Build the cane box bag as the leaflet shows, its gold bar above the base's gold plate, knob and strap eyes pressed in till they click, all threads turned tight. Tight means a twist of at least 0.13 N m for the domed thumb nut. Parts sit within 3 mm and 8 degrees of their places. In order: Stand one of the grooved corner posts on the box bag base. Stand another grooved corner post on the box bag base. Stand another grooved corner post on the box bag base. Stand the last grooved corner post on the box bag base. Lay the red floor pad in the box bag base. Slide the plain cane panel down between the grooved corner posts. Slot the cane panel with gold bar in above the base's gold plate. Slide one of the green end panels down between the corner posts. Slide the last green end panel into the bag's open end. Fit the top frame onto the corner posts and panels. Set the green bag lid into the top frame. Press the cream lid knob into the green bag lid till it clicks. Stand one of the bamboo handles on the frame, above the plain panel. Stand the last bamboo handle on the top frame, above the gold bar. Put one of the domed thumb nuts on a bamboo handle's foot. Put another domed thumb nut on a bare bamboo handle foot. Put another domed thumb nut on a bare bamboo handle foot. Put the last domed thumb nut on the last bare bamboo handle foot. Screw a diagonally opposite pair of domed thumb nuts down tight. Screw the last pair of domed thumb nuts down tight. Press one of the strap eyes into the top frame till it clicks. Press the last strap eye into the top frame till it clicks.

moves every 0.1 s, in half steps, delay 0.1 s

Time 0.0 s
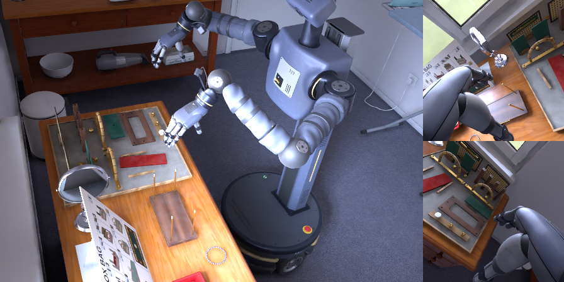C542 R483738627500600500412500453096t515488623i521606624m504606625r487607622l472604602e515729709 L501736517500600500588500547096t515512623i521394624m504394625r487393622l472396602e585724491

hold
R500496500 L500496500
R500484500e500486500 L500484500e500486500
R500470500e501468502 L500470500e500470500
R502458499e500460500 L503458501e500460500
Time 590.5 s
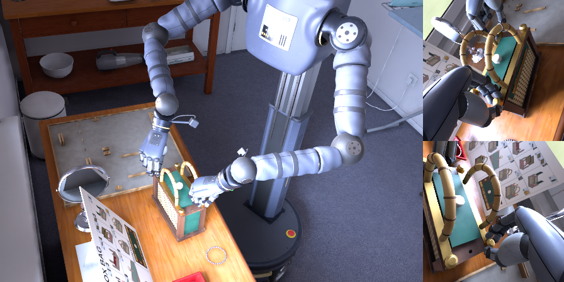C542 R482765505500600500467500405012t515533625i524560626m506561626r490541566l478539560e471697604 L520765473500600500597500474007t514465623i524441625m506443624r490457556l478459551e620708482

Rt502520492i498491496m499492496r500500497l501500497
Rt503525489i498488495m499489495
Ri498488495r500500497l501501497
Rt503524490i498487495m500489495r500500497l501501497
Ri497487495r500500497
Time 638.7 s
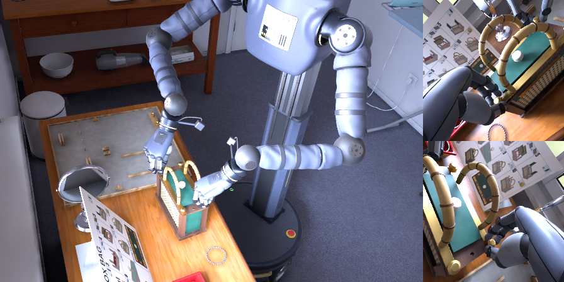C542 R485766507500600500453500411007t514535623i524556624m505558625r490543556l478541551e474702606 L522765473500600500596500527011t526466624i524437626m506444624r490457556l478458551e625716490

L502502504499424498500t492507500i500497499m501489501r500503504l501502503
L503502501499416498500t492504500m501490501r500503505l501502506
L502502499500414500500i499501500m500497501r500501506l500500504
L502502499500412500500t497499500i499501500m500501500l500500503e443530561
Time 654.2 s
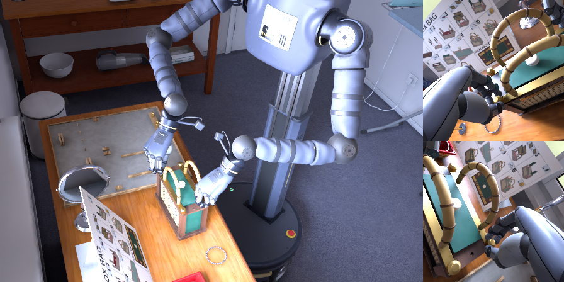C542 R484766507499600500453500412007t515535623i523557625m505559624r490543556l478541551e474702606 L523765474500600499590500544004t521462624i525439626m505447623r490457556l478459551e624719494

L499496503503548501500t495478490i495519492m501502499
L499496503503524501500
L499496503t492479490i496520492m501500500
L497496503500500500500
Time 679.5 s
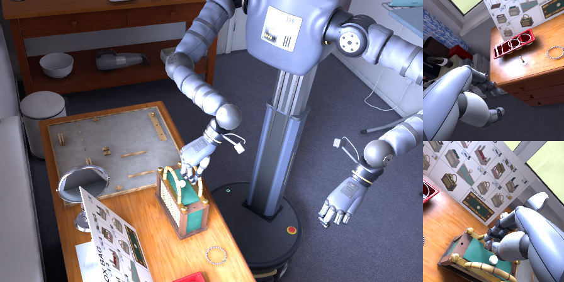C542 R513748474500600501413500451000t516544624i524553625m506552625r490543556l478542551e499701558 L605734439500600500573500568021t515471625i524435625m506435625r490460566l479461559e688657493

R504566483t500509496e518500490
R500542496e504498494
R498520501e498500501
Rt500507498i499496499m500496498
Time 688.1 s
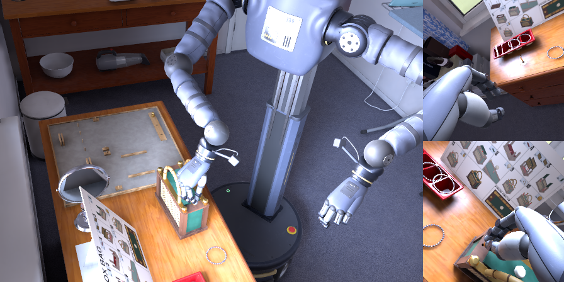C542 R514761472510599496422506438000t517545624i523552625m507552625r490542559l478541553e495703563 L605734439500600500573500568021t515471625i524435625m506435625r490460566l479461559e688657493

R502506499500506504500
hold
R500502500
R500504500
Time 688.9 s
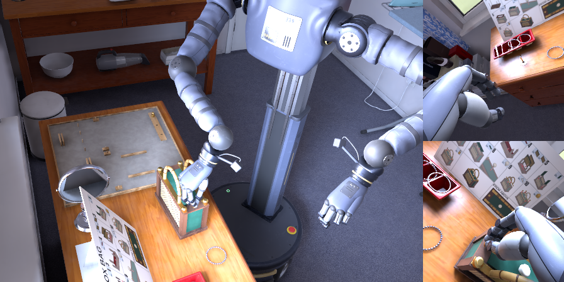C542 R514764471508600496419504441000t517544624i524553625m507552625r490542559l478541553e497703562 L605734439500600500573500568021t515471625i524435625m506435625r490460566l479461559e688657493

Rt498505498i499497499m499498499
Rt498506497i499496499m499497499r499501499l500500499
Rt499507497r499501498l500501498
Rt499511496i499495498m500495498
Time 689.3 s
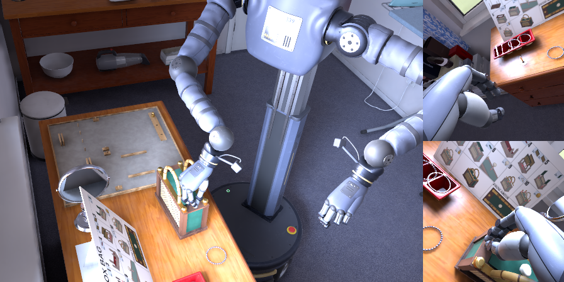C542 R514764471508600496419504441000t517544624i523552625m506551624r490542558l478541552e498703562 L605734439500600500573500568021t515471625i524435625m506435625r490460566l479461559e688657493

R497506503t500518493i498492497m500492497
R497508503t501519492i498491496m500492496r500500499
R497510503t500519491
R498514501m499491495
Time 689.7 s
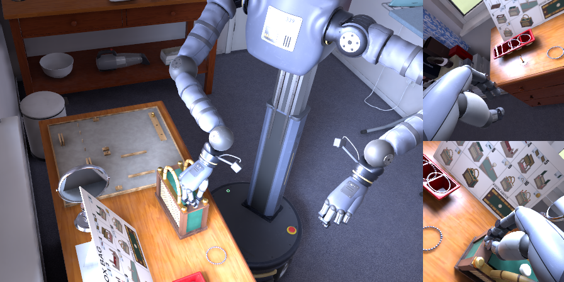C542 R514764472507600496419504441000t518545624i524552625m507551625r490543557l478542552e498703562 L605734439500600500573501568021t515471625i524435625m506435625r490460566l479461559e688657493

R498516501i497491496r500501499
R498516501l500500499
R498518501
R498520501
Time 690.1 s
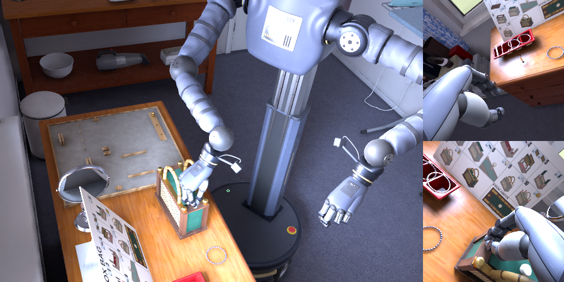C542 R514764471507600496419503441000t518544624i523552625m507551624r490543556l478542551e498704562 L605734439500600500573501568021t515471625i524435625m506435625r490460566l479461559e688657493

R498522501
R498524501
hold
Rt499518492i499494497m499492496
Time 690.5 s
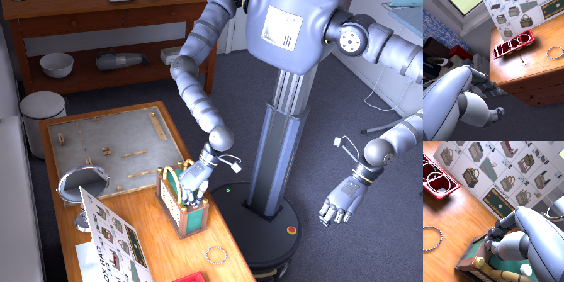C542 R514764471507600495419503441000t518544624i523550624m507551624r490543556l478542551e498704561 L605734440500600499573501568021t515471625i524435625m506435625r490460566l479461559e688657493

Rt499513495i499497499m499495498l501500501
Rt498507498i500499500m499497499r500499502l501500502
R497526503t498505498i500500501m499498499r500498503l501499503
hold
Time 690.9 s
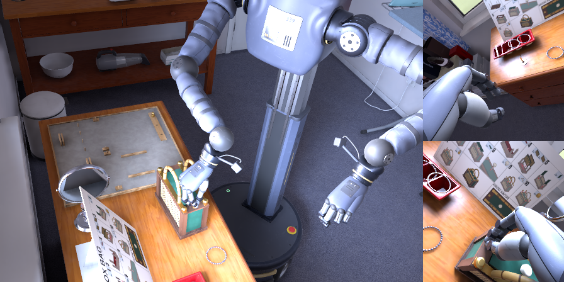C542 R514764471507600495419503441000t517544624i523551625m506551624r490542558l478541552e498704561 L605734440499600500573501568021t515471625i524435625m506435625r490460566l479461559e688657493

R497528503m500498500r500499503l501499503
R495530504
R495532504
R497532503502500499500
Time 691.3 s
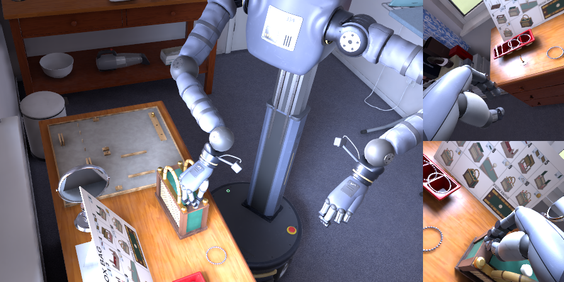C542 R514764471507600495419503441000t517544624i523551625m506551624r490541561l479540555e498704562 L606734440499600499573501568021t515471625i524435625m506435625r490460566l479461559e688657493

hold
hold
R495522504503496497500
R495512504503492497500
R497502503501492497500e483494507
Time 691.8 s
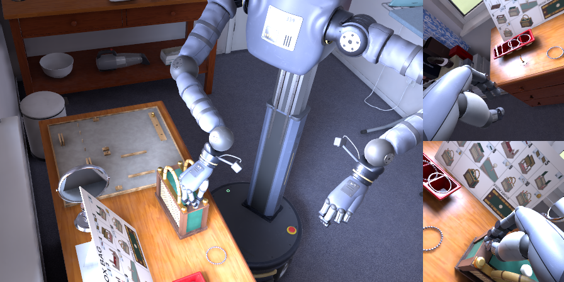C542 R514764471508600496421504439000t518544624i523551625m506550624r490541561l479540555e497704562 L605734439500600500573501568021t515471625i524435625m506435625r490460566l479461559e688657493

R495490504500492496500
R494482507500490496500t498506498i499498498
R494478507500492496500t498507498i499496498m500497498r500500499l500500499
R495486504t499509497m500497498r500501498l500501498
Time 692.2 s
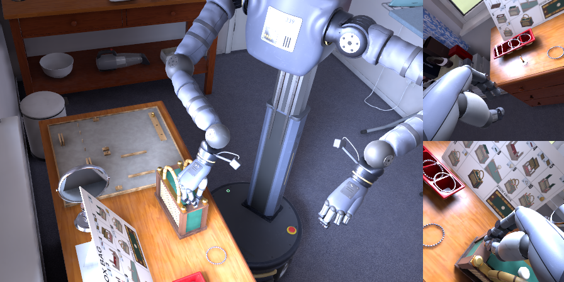C542 R514762472511599497425506434000t517544624i524553625m506551625r490541561l479540555e493702564 L605734439500600500573500568021t515471625i524435625m506435625r490460566l479461559e688657493

R498496501499498498500r500501497
Rt499504499i499496499m500498499l500501498
Rt499503499i499497499l500500499
hold
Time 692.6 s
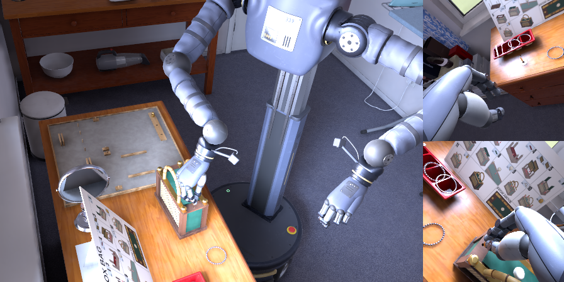C542 R513761472512599497426507433000t517545624i524554626m506551625r490542558l478541553e492702564 L605734439500600500573500568021t515471625i524435625m506435625r490460566l479461559e688657493

Rr500500501l500500501
R501502502500502500500
R502508499497506503500t498503499
R503510497497506503500
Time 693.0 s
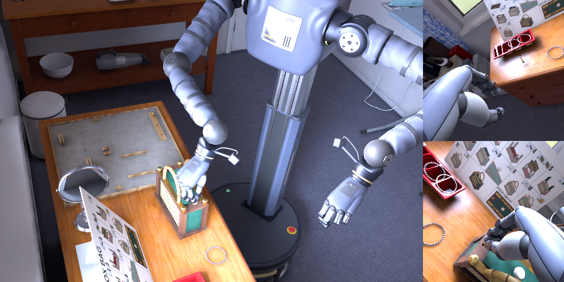C542 R513761472511599496425506434000t517545624i523552625m506551625r490542559l478541553e493702564 L605734439500600500573500568021t515471625i524435625m506435625r490460566l479461559e688657493

R503508497497504503500
R501504497
R500502500498502501500
R500502500
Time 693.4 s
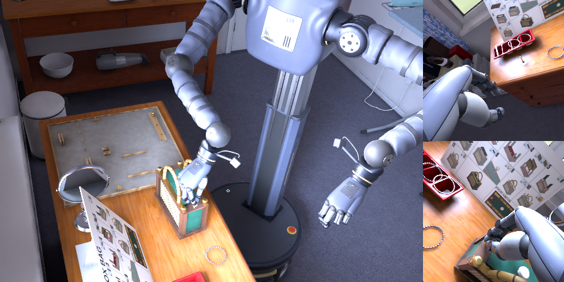C542 R514763472509599494423503436000t517545624i523552625m506551625r490542559l478541553e494703564 L605734439500600500573500568021t515471625i524435625m506435625r490460566l479461559e688657493

R500504500
R500506500
R500508500
R501508502
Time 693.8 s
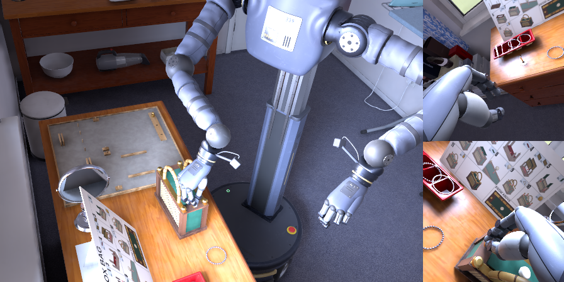C542 R514763471509599494423503437000t517545624i523552625m506551625r490542559l478541553e495703564 L605734439500600500573500568021t515471625i524435625m506435625r490460566l479461559e688657493

Rt499505498i500498499
Rt499506498m500497499r500500499l501500499
Rt499507497i499497499r500501498
Rt499509497m499496499l500501498
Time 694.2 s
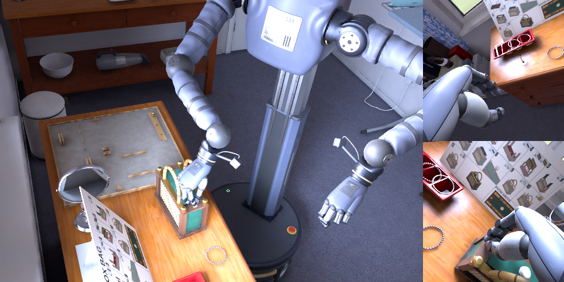C542 R514763472509599494423503437000t517544624i524552625m506551624r490542558l479541553e495703564 L605734439500600500573501568021t515471625i524435625m506435625r490460566l479461559e688657493

R500502500502500499500t499510496i498495498m499496498r500501498
R500494500504500498500
R496488502505500496500
R495484504505500496500t500508497i499495498
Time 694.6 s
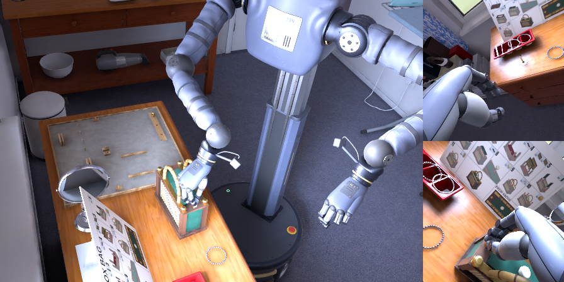C542 R514763472510599495423505437000t516545624i523553625m506551625r490543556l478542551e494703563 L605734439500600500573500568021t515471625i524435625m506435625r490460566l479461559e688657493

R494488507503500497500t499504499i500497499m500498499
Rt499503499m500499499r500499501l501499501
Rr500499502l501499502
hold
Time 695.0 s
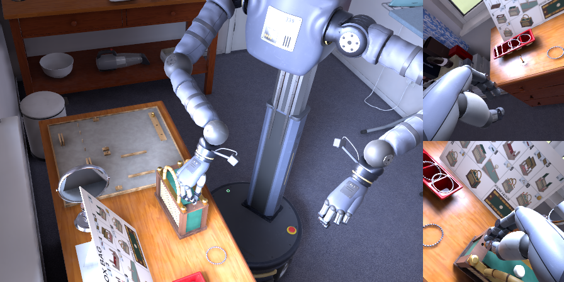C542 R513761473512599497423507437000t516544624i524553625m506551625r490542557l479541552e493702564 L605734439500600500573500568021t515471625i524435625m506435625r490460566l479461559e688657493

R500500500r500500502
R500502500500502500500
R502508499499506503500
R503510497499506503500l500499501
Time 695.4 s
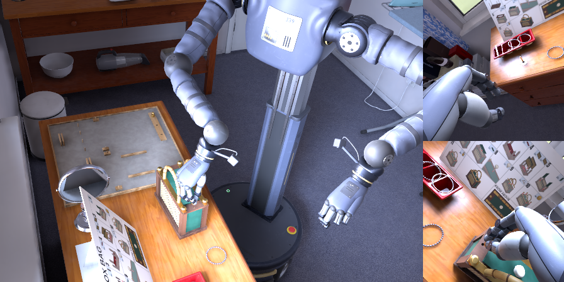C542 R513761472512599497422507438000t516544624i524553625m506552624r490542559l479541553e494703563 L605734439500600500573500568021t515471625i524435625m506435625r490460566l479461559e688657493

R503506497499504503500
R501504497501504502500
R502504499
R500504500
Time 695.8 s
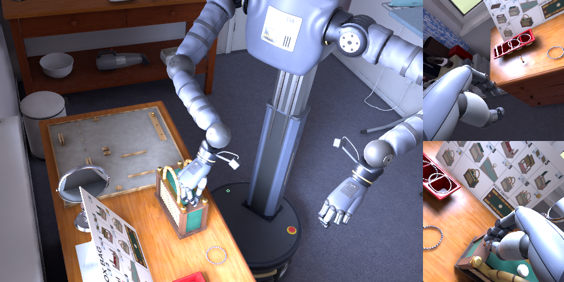C542 R514763472510599497420506440000t516544624i524553625m506552624r490542559l479540554e496703562 L605734439500600500573500568021t515471625i524435625m506435625r490460566l479461559e688657493

R501504502
R501506502
R500506500
R500506500
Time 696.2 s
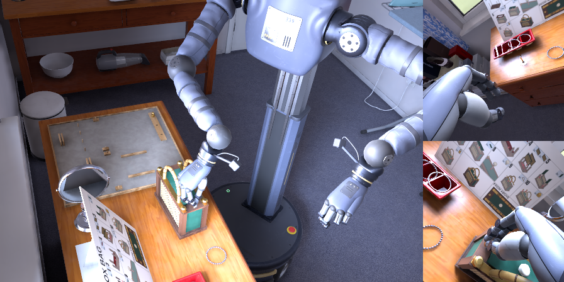C542 R514764472510599496420506440000t517544624i524553625m506551624r490542559l479540554e497703562 L605734439500600500573500568021t515471625i524435625m506435625r490460566l479461559e688657493

hold
Rt498505498i499498499m500498500r500500499l500501499
Rt498506498i499497499
Rt499507497m500497499r499500498l500501498
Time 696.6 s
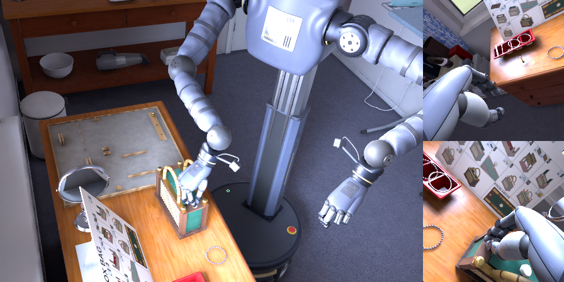C542 R514764472510599496420506440000t517545624i524552625m506551624r490542559l478541554e497703562 L605734439500600500573500568021t515471625i524435625m506435625r490460566l479461559e688657493

Rt499513495i498494498m500494498
R499506503t500519492i498491496m500492496
R499508503i498491496r500501499
R499512503t500518492m499492496l500500499
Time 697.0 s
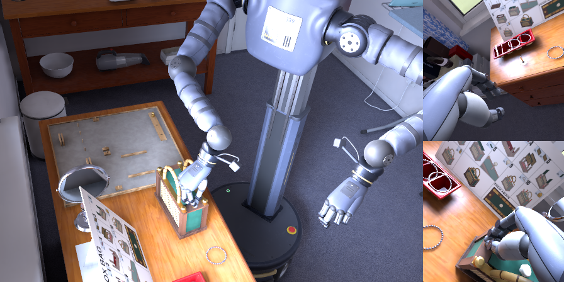C542 R514764472510599496420506440000t518547623i524552625m506551624r490542557l478541552e497703562 L605734439500600500573500568021t515471625i524435625m506435625r490460566l479461559e688657493

R499514503r500501499
R499516503
R497516503r500500499
R498518505m500492496
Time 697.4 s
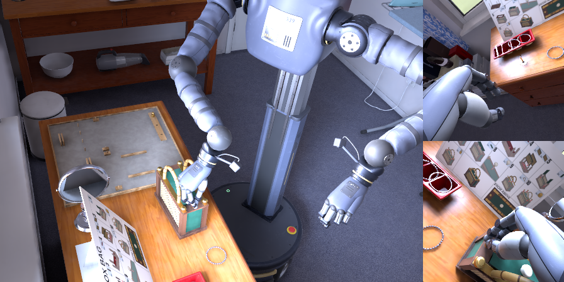C542 R514764471510599496420505440000t517547623i525553625m505550624r490543556l478541551e497704562 L605734439500600500573501568021t515471625i524435625m506435625r490460566l479461559e688657493

R498520505
R498524505
hold
hold
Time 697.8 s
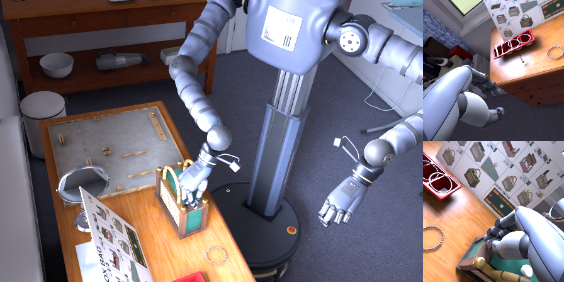C542 R514764471510599495420505440000t517547623i525553625m505550624r490543556l478541551e497704562 L605734439500600500573501568021t515471625i524435625m506435625r490460566l479461559e688657493

R498526505
R498528505
R498530505
R496532506
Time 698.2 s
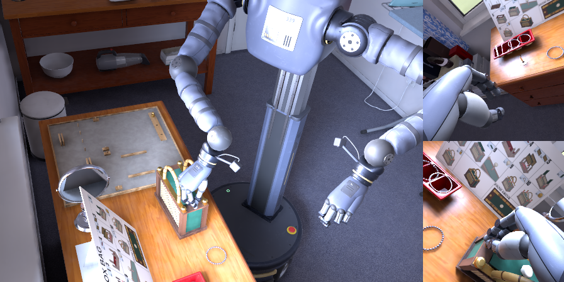C542 R514764471509599495420505440000t517547623i525553625m505550624r490543556l478541551e497704562 L605734440500600500573501568021t515471625i524435625m506435625r490460566l479461559e688657493

hold
hold
R496522506501500497500t500515493i497491496m500494497
R496512506500500496500t500513494i497492496e490500507
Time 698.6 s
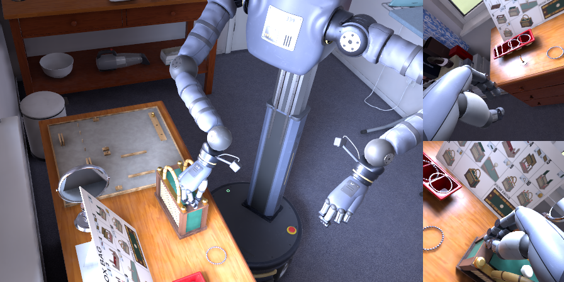C542 R514764471510599495420505440000t517547623i525553625m505550624r490543556l478541551e497704563 L606734439499600500573501568021t515471625i524435625m506435625r490460566l479461559e688657493

R496502506499500494500t499511495i497492497m500495498
R496490506499498494500t499510496i498492497
R494482507i498493497m501496498
R492478508498498496500t499509496i498493497
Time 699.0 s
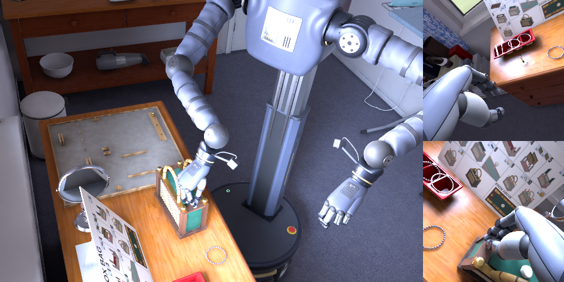C542 R513762472514599495421508439000t518547623i525554626m505550624r490543556l478541551e494703564 L605734439500600500573500568021t515471625i524435625m506435625r490460566l479461559e688657493

R496486506t499507497i498494498m500497498
R498496501499500498500t497503499i498495499m500499499
Rt497501500i498496499r500500501l501500501
Rr500499502l501500502
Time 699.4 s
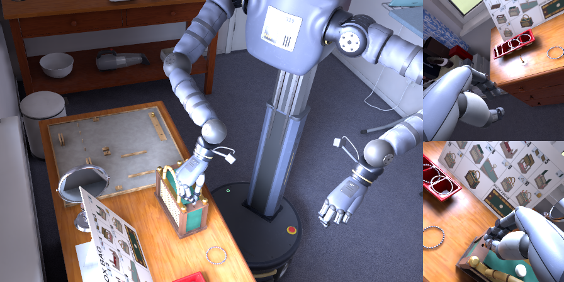C542 R513761473515599494421509439000t517546624i524554626m506551625r490543556l478541551e493703565 L605734439500600500573500568021t515471625i524435625m506435625r490460566l479461559e688657493

Rr500499502
Rt498503499i500497499
R501502502501494502500t498505498i499496499m500497499
R502508499503482503500r500501499l500500499
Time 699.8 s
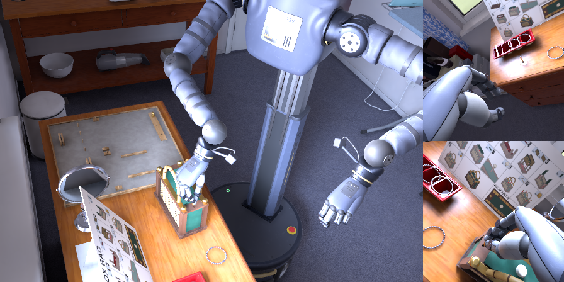C542 R513761473515599495422508438000t518546624i524553626m506551625r490542558l478541553e493703565 L605734439500600500573500568021t515471625i524435625m506435625r490460566l479461559e688657493

R503510497504478505500i499496498
R501508497502484506500t498507497i499495498m499496498r500501498
R499506498501490502500t498508497
R500504500500494500500t498507497i499495498l500501499
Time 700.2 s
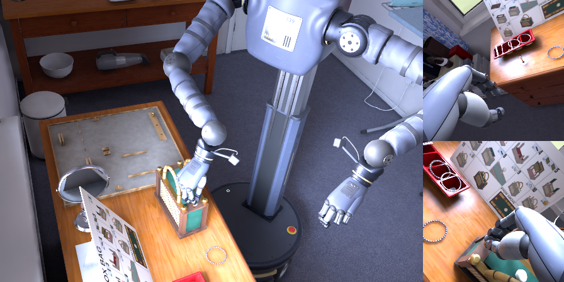C542 R514762472512599499430507429000t517546624i524553626m506551625r490543557l478541551e492702565 L605734439500600500573500568021t515471625i524435625m506435625r490460566l479461559e688657493

R498504501t499506498i499495498m500497499l500501500
R498506501
R498508501
R498510501t499508497m500497498
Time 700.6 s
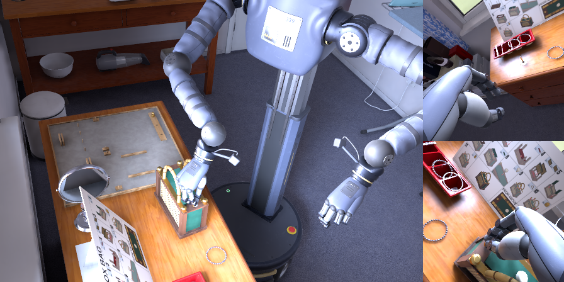C542 R514763472511599499431507428000t517545624i524554626m506550625r490543556l478542551e493702565 L605734439500600500573501568021t515471625i524435625m506435625r490460566l479461559e688657493

R498508501t499509497i498494498m500496498
Rt499510496
hold
Ri499493497
hold
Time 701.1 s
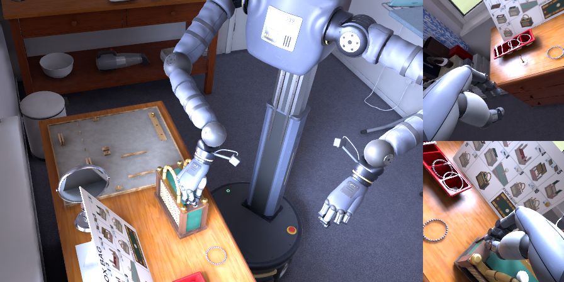C542 R514763472511599499431507428000t517545624i524553626m506550625r490543556l478542551e493702564 L605734439500600500573501568021t515471625i524435625m506435625r490460566l479461559e688657493

R498504501499498498500
R496494502499494498500
R495488504497492499500
R494484507495492498500
R495488509497494499500
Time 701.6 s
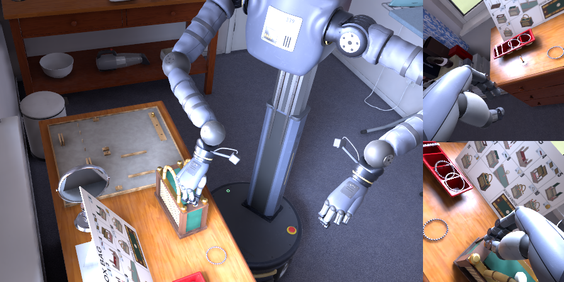C542 R514762472511599498434506425000t517545624i524553625m506550625r490543556l478542551e490702567 L605734439500600500573500568021t515471625i524435625m506435625r490460566l479461559e688657493

R496494506
Rt499508497i498494498
R500500500499500498500t499506498i498495499m500497499
Rm500497498
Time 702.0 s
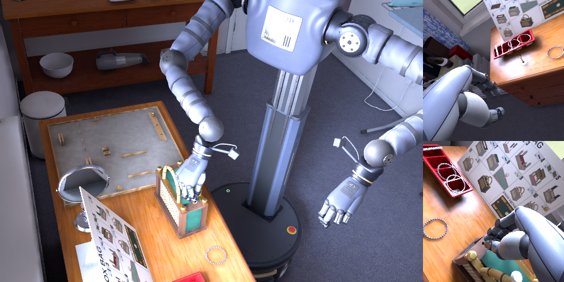C542 R513760473511599497436505424000t517545624i524554626m506550625r490543556l478542551e489702567 L605734439500600500573500568021t515471625i524435625m506435625r490460566l479461559e688657493

R499504498502504499500i499494498
R500510496504512500500
R502512495504514500500t498507497
R502510495502512499500
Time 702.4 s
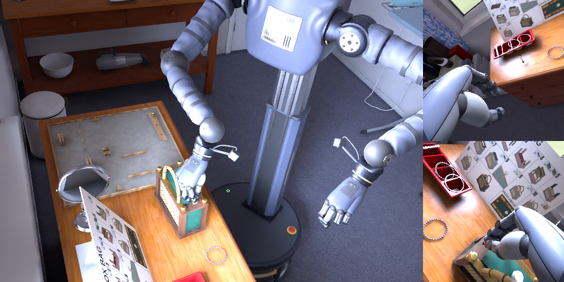C542 R513762473511599499432507427000t518545624i524552626m506551625r490543556l478542551e492702565 L605734439500600500573500568021t515471625i524435625m506435625r490460566l479461559e688657493

R500504496
R499502498500504500500t498503499i499497499m500498499r500499501l501499501e501494493
R500502500r500499502
R500504500l501499502
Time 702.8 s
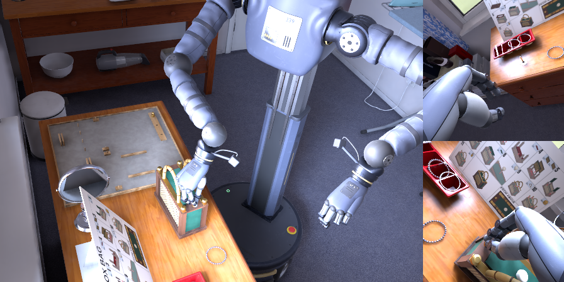C542 R513763472511599499428507431000t518545624i525554626m506550625r490543557l478541552e493702564 L605734439500600500573500568021t515471625i524435625m506435625r490460566l479461559e688657493

R501506502t498504498i498496498
R499508503t498506498i498495498m500497499
R498508501t498507498r500500499
R498508501502500499500t498508497i499495498m499496498l500501499
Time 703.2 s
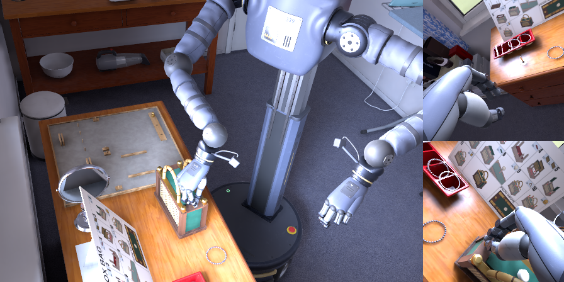C542 R514763472511599498428507431000t518545624i524552625m506550625r490542558l479541553e493702564 L605734439500600500573501568021t515471625i524435625m506435625r490460566l479461559e688657493

Rt498509497r500501498
Rt499510496i499494498l500501499
R498508501m500496498
R498504501500502500500l500500499
